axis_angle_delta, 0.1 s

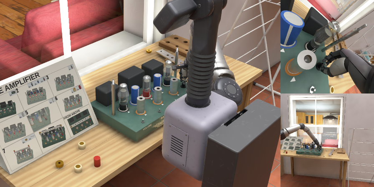R 486 -533 91, 0 0 -100, 77 -64 0, 12, tips 13 28 104, 20 53 105, 5 52 105, -8 34 55. Base. Camera -490 815 1080, 57 -62 -54, -73 -69 2

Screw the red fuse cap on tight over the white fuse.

gripper: 1.2; thumb: 0.0 0.0 0.0; index: 0.0 0.0 0.0; middle: 0.0 0.0 0.0; ring: 0.0 0.0 0.0
base: 0.0 0.0 0.0
